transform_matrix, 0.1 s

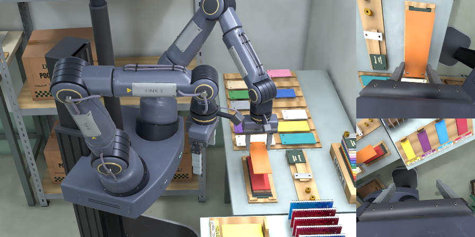R 358 -227 313, 0 0 -100, 0 -100 0, 110. L 439 114 83, 0 0 -100, -94 -34 0, 57. Base. Camera 651 -1148 1170, -29 74 -61, 94 34 -4
right matrix: 1.000 0.000 -0.002 0.358 0.000 -1.000 0.000 -0.227 -0.002 0.000 -1.000 0.313; gripper: 0.110
left matrix: 0.338 -0.941 -0.002 0.439 -0.941 -0.338 -0.003 0.114 0.003 0.003 -1.000 0.083; gripper: 0.057
base: 0.000 0.000 0.000

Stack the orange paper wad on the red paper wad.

right matrix: 1.000 0.000 -0.003 0.358 0.000 -1.000 -0.001 -0.227 -0.003 0.001 -1.000 0.313
left matrix: 0.338 -0.941 -0.001 0.439 -0.941 -0.338 -0.004 0.113 0.003 0.002 -1.000 0.079; gripper: 0.047
